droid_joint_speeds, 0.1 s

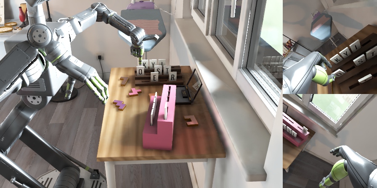R joints 106 97 -61 125 -83 95 -150, 316 -394 365, 0 0 -100, 100 0 0, 96, tips 15 -12 123, 21 106 124, 4 106 125, -13 107 122, -28 104 102. L joints 110 72 -124 111 65 -101 137, 388 470 128, 0 1 -100, 15 -99 -1, 10, tips 15 -29 124, 15 -64 126, 6 -43 75, -10 -40 66, -21 -39 59. Torso joints 377. Base. Camera 572 -1181 812, -10 87 -48, 99 10 -2

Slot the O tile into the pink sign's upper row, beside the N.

[0.00, 0.00, 0.00, 0.00, 0.00, 0.00, 0.00, 0.00, 0.000, 0.000, 0.000, 0.000, 0.000, 0.000, 0.000, 0.000, 0.000, 0.000, 0.000, 0.000, 0.000, 0.000, 0.000, 0.00, 0.00, 0.00, 0.00, 0.00, 0.00, 0.00, 0.89, 0.000, 0.000, 0.000, 0.000, 0.000, 0.000, 0.000, 0.000, 0.000, 0.000, 0.000, 0.000, 0.000, 0.000, 0.000, 0.000, 0.000, 0.000, 0.00]
